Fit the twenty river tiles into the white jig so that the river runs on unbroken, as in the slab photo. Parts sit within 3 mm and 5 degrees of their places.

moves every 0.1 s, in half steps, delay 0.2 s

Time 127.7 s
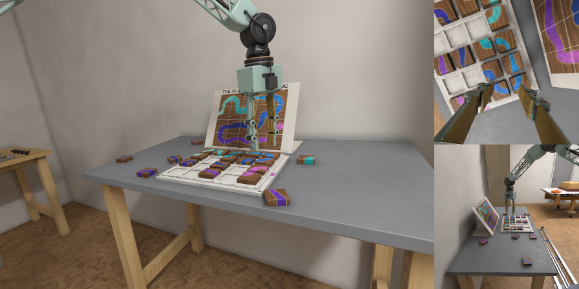C515 R538550431499600500591501542066e442403405

R595510491500568496500
R593518493500566496500
R579524496500562496500
R562524497500558494500
R542520497500540494500
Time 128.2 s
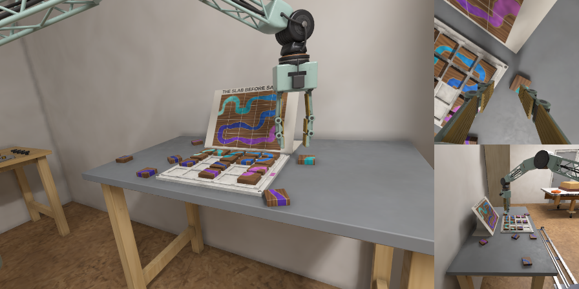C515 R562553429498600500598502480066e455431403

R526518498500520496500
R514510499500508496500
hold
hold
hold
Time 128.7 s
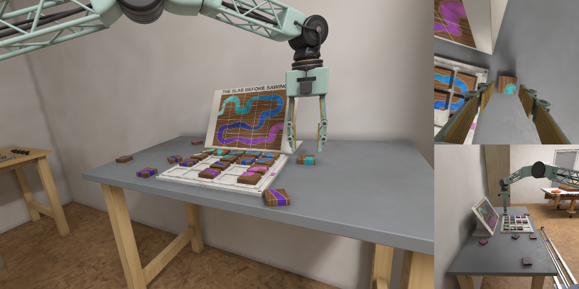C515 R568556428499600500592501460066e458441403

hold
hold
hold
R502502500
hold
hold
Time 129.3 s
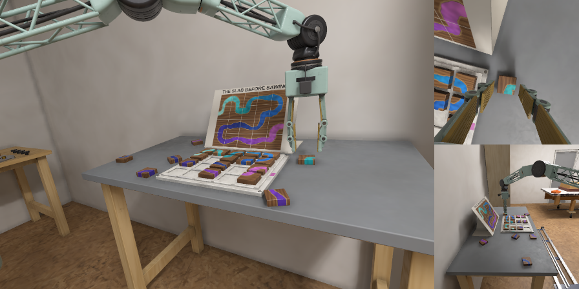C515 R568556428500600500592500460066e458440403

hold
R500520500
R500540500
R500540500
R500520500500500500479
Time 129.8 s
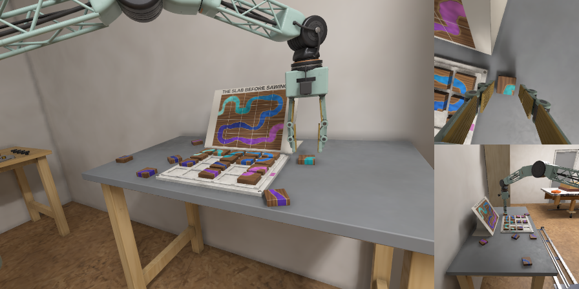C515 R568559428500600500592500460066e458443403

R500506500
R500508500
hold
hold
hold
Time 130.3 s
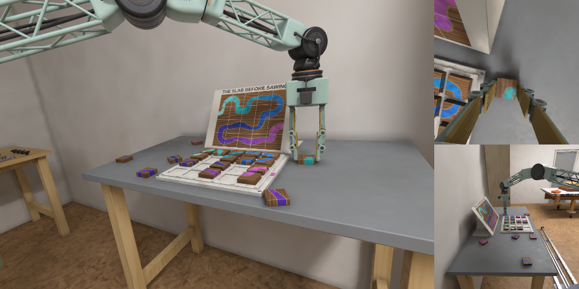C515 R568564428500600500592500460051e459445403

hold
R500500500500500498490
hold
R500500500500500500500
hold
hold
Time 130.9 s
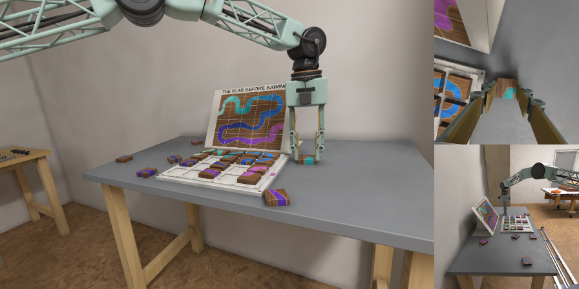C515 R568564428501600500592499460051e458443403

R500482502
R496462504500498500500
R482448505500488500500
R465450509500478500500
R443460514498466502500
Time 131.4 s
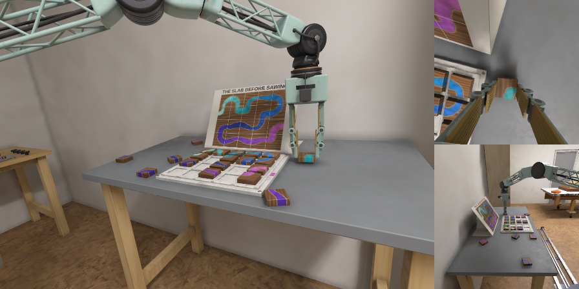C515 R568559429501600500592500462050e457437403

R426470518498458502500
R414484524500456502500
R406492525500456504500
R404498527498454504500
R404498527498454506500
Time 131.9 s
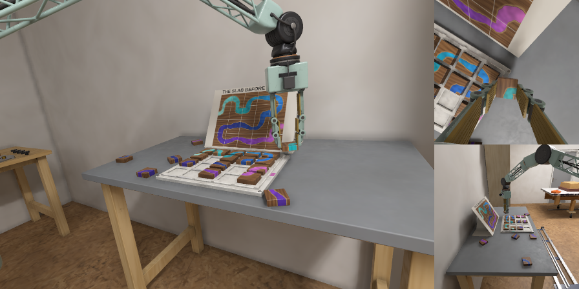C515 R549551433502600501600498497050e445409406

R402498527500454506500
R402500525500454506500
R404500525500456504500
R406498527500456504500
R404498525500454506500
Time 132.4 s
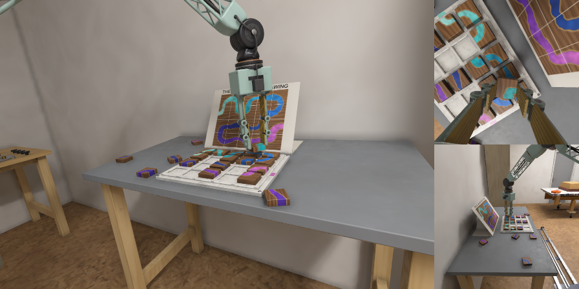C515 R522551440502600500592498540050e432391411

R404500525498454506500
R414502524498456504500
R424506522500456504500
R441514516500462506500
R459520511500472504500
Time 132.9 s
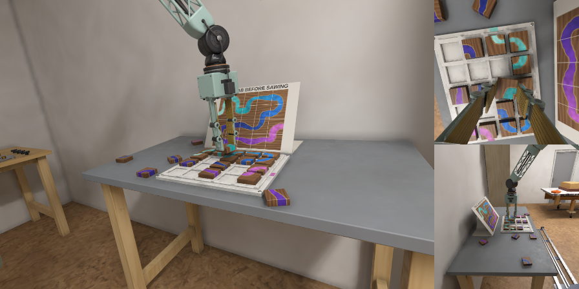C515 R497551447502600500566499575050e421379417

R475520508500484504500
R488514505502492502500
R496508502
hold
hold
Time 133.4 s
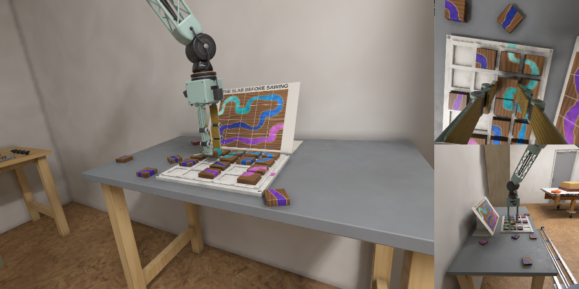C515 R488556449500600500550500586050e420379419

R500512498
R500522498
R502524500
R500518500
R500512500
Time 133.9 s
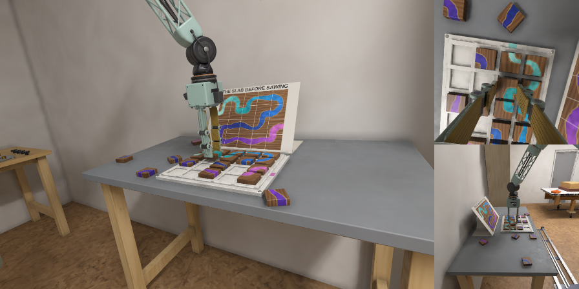C515 R488559449500600500551500586050e422382419

R500508500500500500510
R500502500500500500504
hold
hold
hold
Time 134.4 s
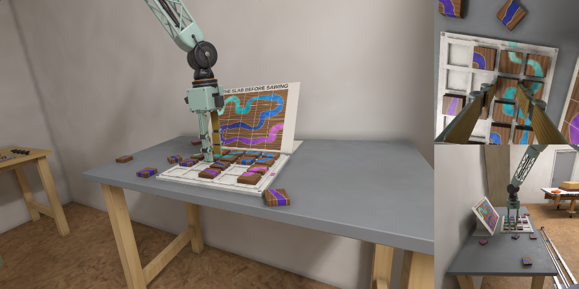C515 R489561449500600500551500586060e423383420

hold
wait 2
R500488500
R496472502
R483462509500508500500
R467462518498518500511
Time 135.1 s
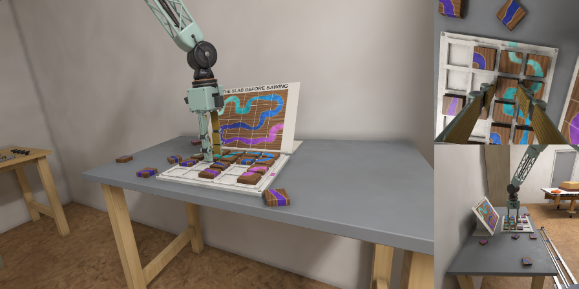C515 R489559449500600500551500586055e421381419

R448470526498526500500
R431476535500532502500
R417488542500534502500
R408498545500534502500
R404508547500534502500
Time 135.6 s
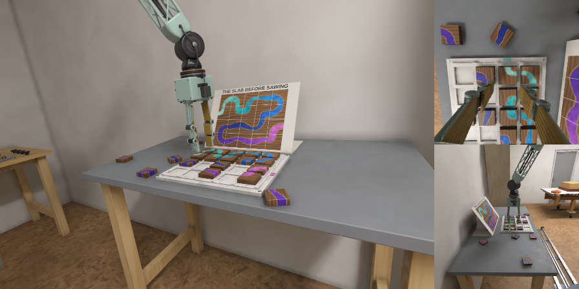C515 R475551455501600500568499573066e410371424

R410514545500534502500
R423518538500534504500
R439520532502530504500
R458518521502520504500
R475514512502512504500
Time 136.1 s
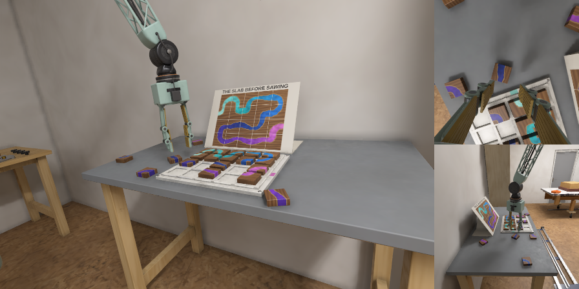C515 R452554466502600499588499547066e400368434

R490508503
hold
hold
hold
R500522502500500500500
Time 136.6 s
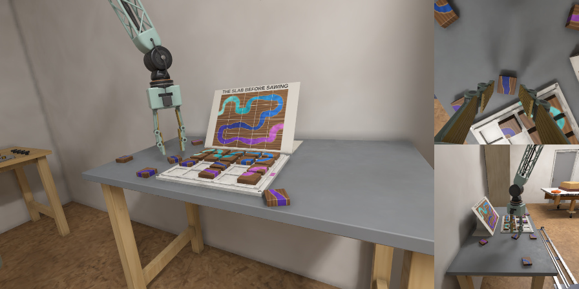C515 R447556469500600500592500540066e400369435

R500542502
R500540502
R500520500500500500479
R500508500
hold
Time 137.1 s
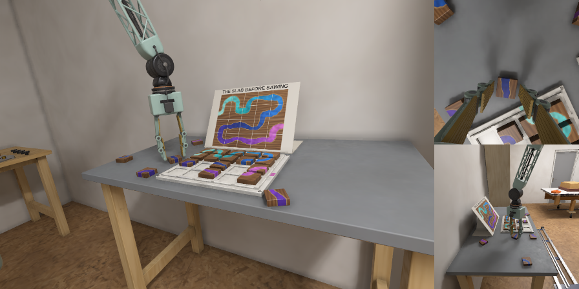C515 R447563469500600500592501540066e403374438

hold
hold
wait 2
R500500500500500500490
hold
hold
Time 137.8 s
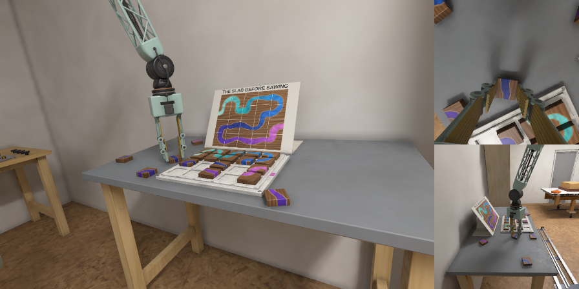C515 R447564469500600500592500540051e404374438

R500480498
R502460498500504500500
R507450492500520500500
R515454485500538500500
R522462474500558500500
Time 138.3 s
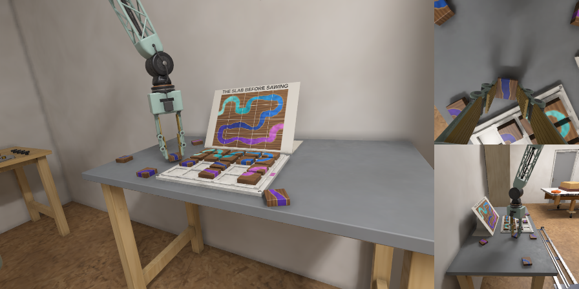C515 R447558469500600500593500537050e400369435

R530472468500572500500
R535488465500578502500
R539496459498578502500
R541500457498578500500
R541500457498578498500
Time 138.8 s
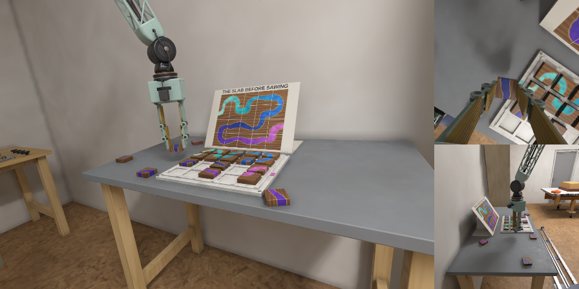C515 R455551461499600500597501475050e403366427

R539500459498578498500
R539500459498578498500
R539500457498578498500
R539500457500578498500
R539500457500578498500
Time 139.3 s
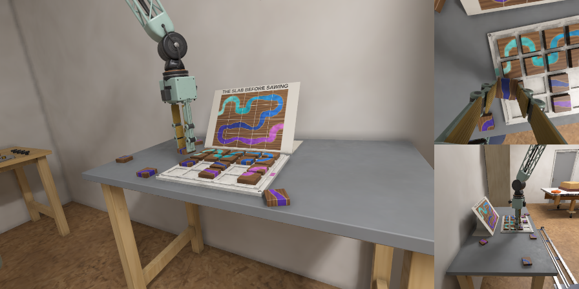C515 R466551449499600500553500415050e409368419

R539500459498580498500
R537504463498580500500
R533508466498576500500
R524514474498564498500
R517518481498550498500
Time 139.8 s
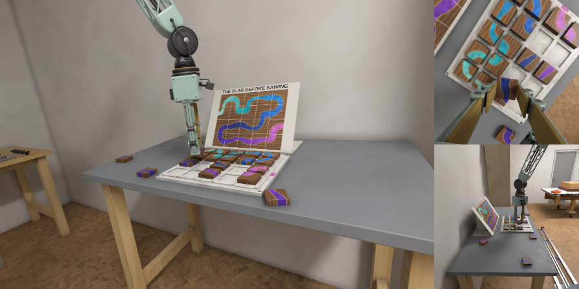C515 R476551438499600500480500402050e415371412

R511518489498530498500
R504514494500512498500
R500506498500504498500
R500502500
hold
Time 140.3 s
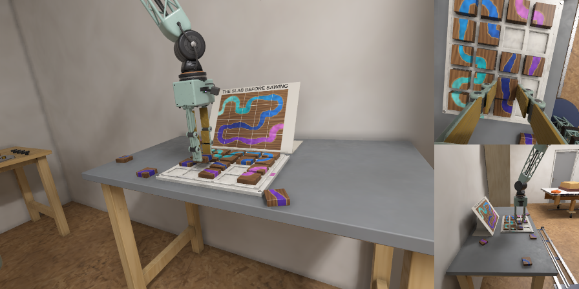C515 R480556434500600500450500414050e418373411

hold
R500512500
R500522500
R500524500
R500516500
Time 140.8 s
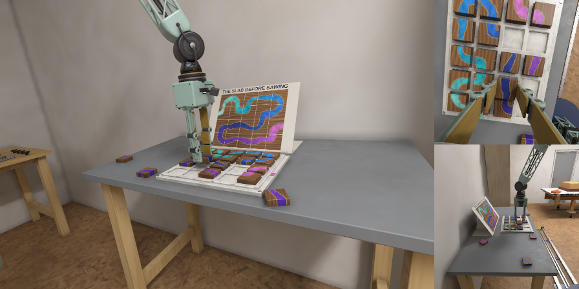C515 R480557434500600500449500414050e419375411

R500512500
R500508500500500500510
R500504500500500500504
hold
R500500500
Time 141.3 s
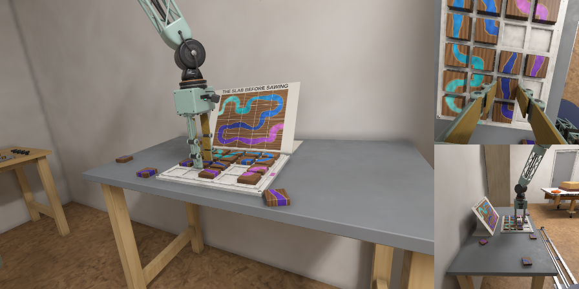C515 R480561434500600500449500414050e421377412

hold
hold
hold
R500486500
R496472500
R482462501502500502500
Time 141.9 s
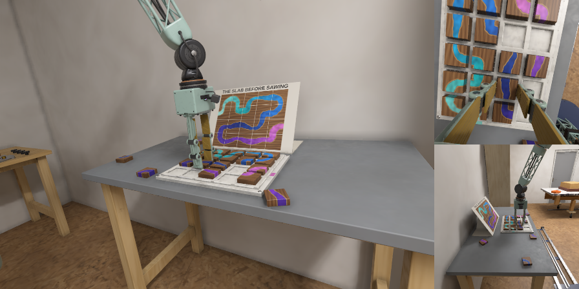C515 R480561434500600500449500414055e420376412

R468462504502500504511
R448468502502500504500
R430478503504500506500
R417488504503500508500
R411496505503500508500
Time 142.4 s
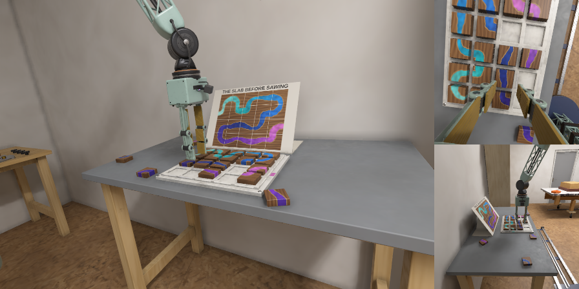C515 R471552435499600501449500414059e412367410

R405500507503500510500
R405502505505502510500
R405508505505500510500
R407514505503500510500
R421518506503500510500
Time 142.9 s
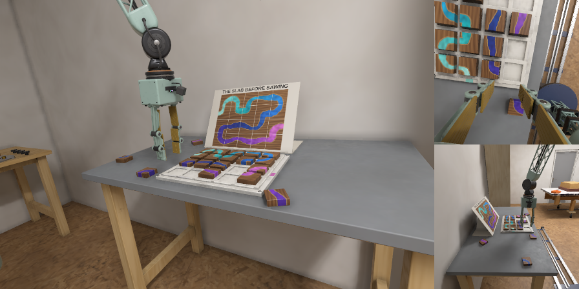C515 R446551436493600505449501414066e404361411

R440518503503500510500
R460518501503500508500
R476514500
R490508499
hold
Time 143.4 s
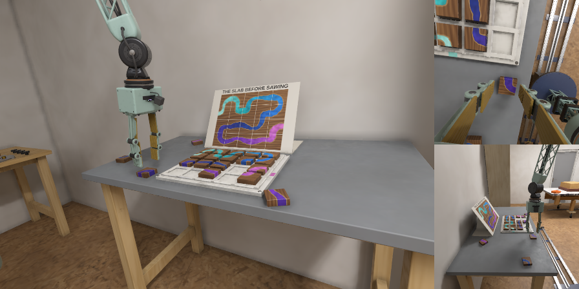C515 R429556437488599507449500414066e403361414

hold
hold
R498522502
R498542502
R500540502
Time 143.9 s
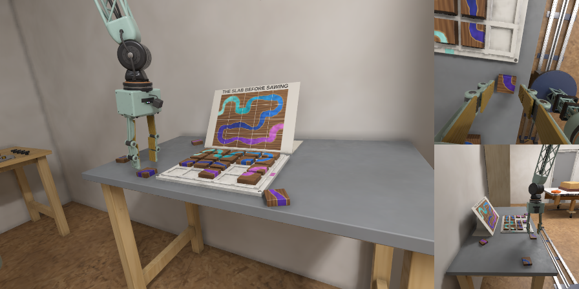C515 R428557437487599508449500414066e405363414

R500520500502502500479
R500508500
R502504500500500500500
R500500500
hold
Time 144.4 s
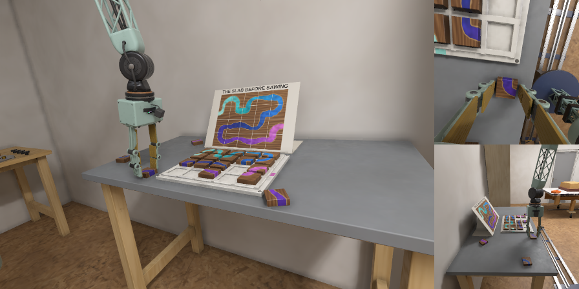C515 R428564437486599508448500415051e409367416

hold
hold
R500500500500500500490
hold
hold
R500480500
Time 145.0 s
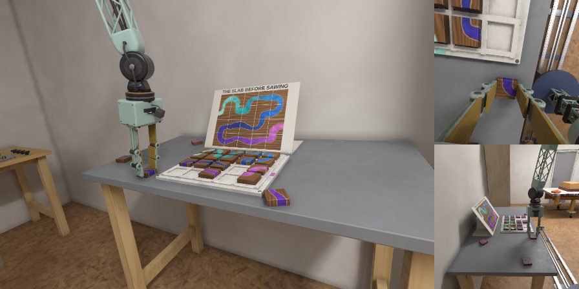C515 R428564437486599508448500414050e409367416

R504460500500496500500
R510450497500480500500
R523454494500462500500
R535460491498442502500
R545470489498428500500
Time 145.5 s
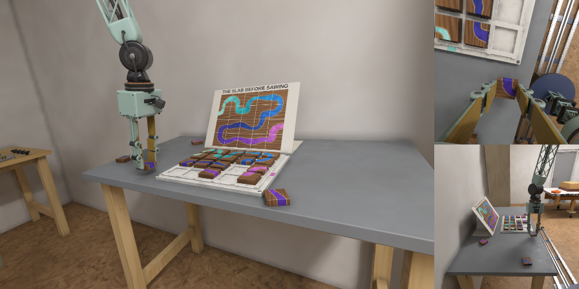C515 R430555436486599507462501408050e403361413

R555486488498422500500
R559496484498422500500
R561502483498422498500
R559502482498422498500
R555506486498422496500
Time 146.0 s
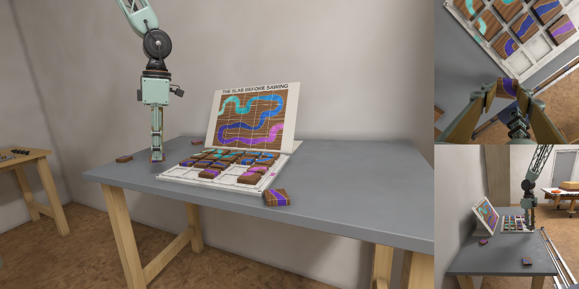C515 R445550433484599496533501405050e406364413

R547512488498424496500
R535518491498434496500
R527522492498448496500
R516520495498470498500
R506516498500486498500
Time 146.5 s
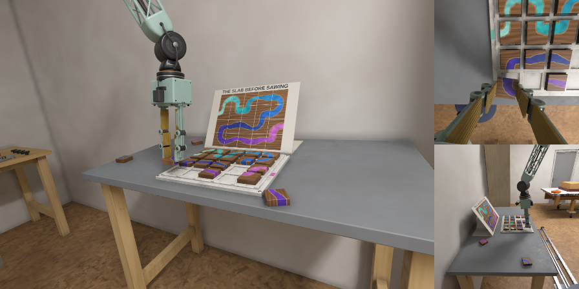C515 R457554429490599487583501444050e410368416

hold
R500502500
hold
hold
R500512500
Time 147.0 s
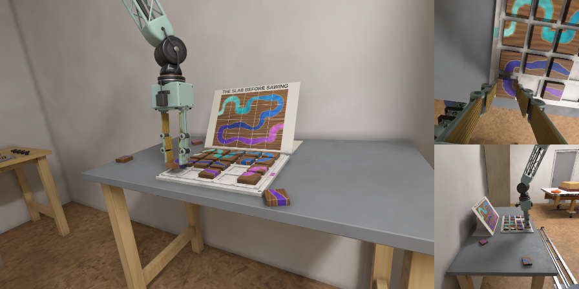C515 R457556429492599487586500450050e411369416

R500522500
R500524502
R500518502
R500512500
R500508498500500500515
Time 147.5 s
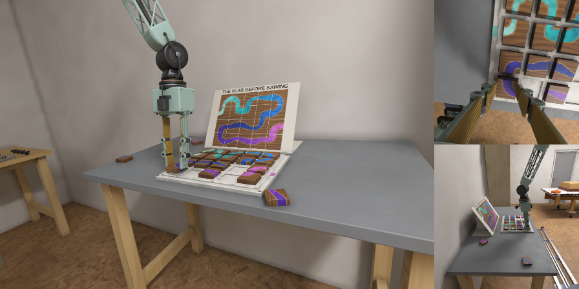C515 R457560429492599486586500449050e414372418

hold
hold
hold
hold
hold
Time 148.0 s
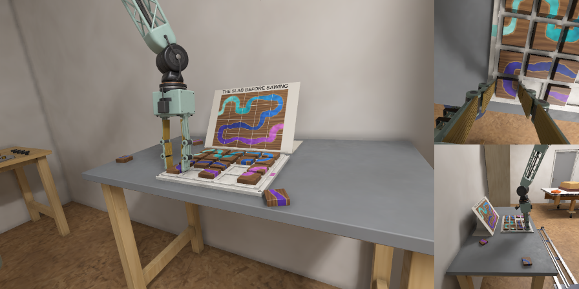C515 R458561429492599486586500449066e414373418

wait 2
R498480502
R496462506500498500500
R483452513502488498500
R472458526502476498500
R453474541502462498500
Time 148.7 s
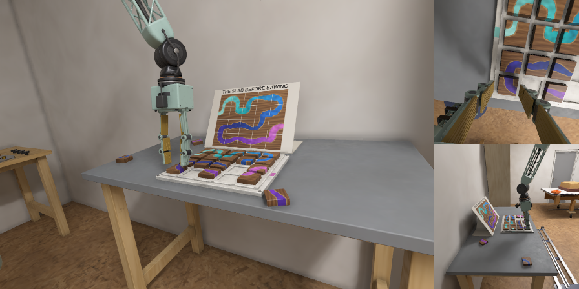C515 R456554431493599487588500453066e409368417

R438490551502454500500
R427500561504450500500
R421500566506450500500
R417500568506450502500
R417500568506452502500
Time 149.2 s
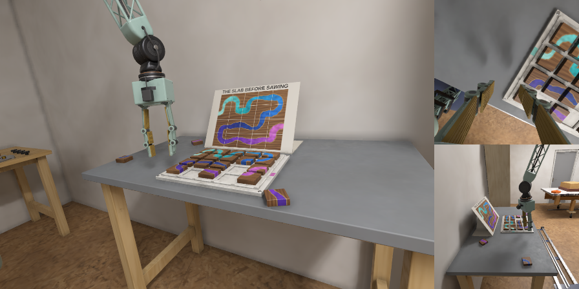C515 R439551445501599488600499494066e395361427

R417500568506452504500
R419500568506450504500
R418500570506450504500
R417500568506452506500
R419502568508450507500
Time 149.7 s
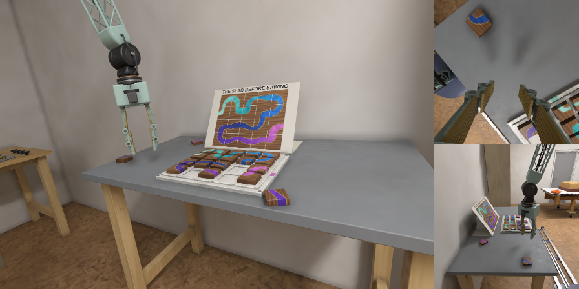C515 R416551463505600492592499540066e380357440

R419504568507450509500
R421506568505452508500
R423514566505452508500
R433520557505452508500
R448520546505456508500
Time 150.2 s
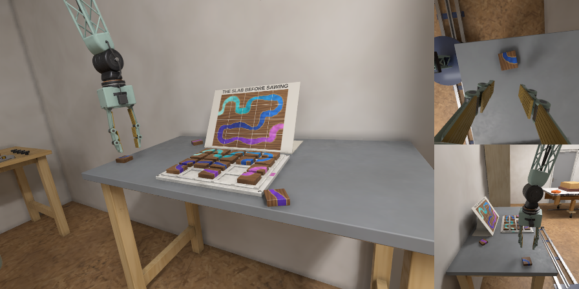C515 R394552482503600497563500578066e367357451

R466518531506470506500
R479514516504486504500
R491510507504496504500
hold
R500500500502500502500
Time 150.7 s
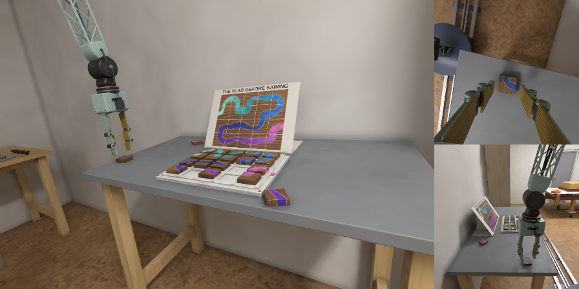C515 R385557489501600499542500591066e363360458

hold
hold
R502520500
R500540502
R500538502
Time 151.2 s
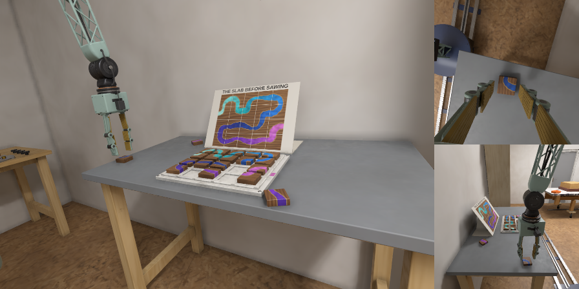C515 R385558489500600500542500591066e365361459

R500522500500500500479
R500508500
hold
hold
R500502500
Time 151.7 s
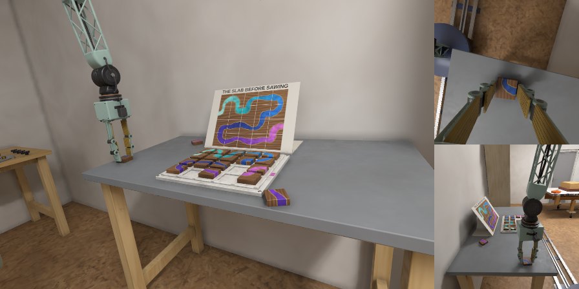C515 R385564489500600500542500591051e367366463

hold
hold
R500500500500500500490
hold
hold
